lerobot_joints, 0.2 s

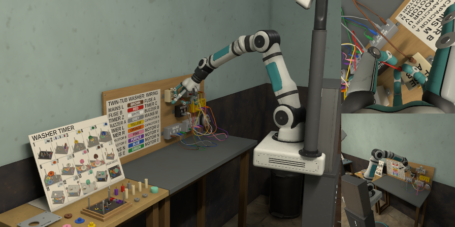R joints 24 18 98 31 34 -31, 693 -207 268, 60 4 -80, 77 -26 58, 17, tips 0 -17 133, 113 -36 129, 11 11 131, -11 11 131, -113 -37 129. Torso joints 644. Base. Camera -255 1889 721, 42 -88 -22, -90 -43 0
{"j1.pos": 24.2, "j2.pos": 18.3, "j3.pos": 98.1, "j4.pos": 30.8, "j5.pos": 33.5, "j6.pos": -31.1, "grip.pos": 10, "thumb_x.pos": 0.0, "thumb_y.pos": -17.3, "thumb_z.pos": 132.9, "index_x.pos": 112.9, "index_y.pos": -36.4, "index_z.pos": 128.8, "middle_x.pos": 11.0, "middle_y.pos": 11.2, "middle_z.pos": 131.4, "ring_x.pos": -10.9, "ring_y.pos": 11.5, "ring_z.pos": 131.5, "little_x.pos": -112.8, "little_y.pos": -36.6, "little_z.pos": 129.2, "t1.pos": 643.5, "forward.pos": 0.0, "left.pos": 0.0, "turn_left.pos": 0.0}

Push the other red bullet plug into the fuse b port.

{"j1.pos": 24.2, "j2.pos": 17.9, "j3.pos": 99.7, "j4.pos": 34.9, "j5.pos": 29.7, "j6.pos": -35.8, "grip.pos": 13, "thumb_x.pos": 0.0, "thumb_y.pos": -17.3, "thumb_z.pos": 133.0, "index_x.pos": 113.2, "index_y.pos": -36.4, "index_z.pos": 128.6, "middle_x.pos": -7.5, "middle_y.pos": 19.2, "middle_z.pos": 127.4, "ring_x.pos": 7.1, "ring_y.pos": 14.3, "ring_z.pos": 125.3, "little_x.pos": -112.2, "little_y.pos": -36.4, "little_z.pos": 129.7, "t1.pos": 643.6, "forward.pos": 0.1, "left.pos": 0.0, "turn_left.pos": 0.0}
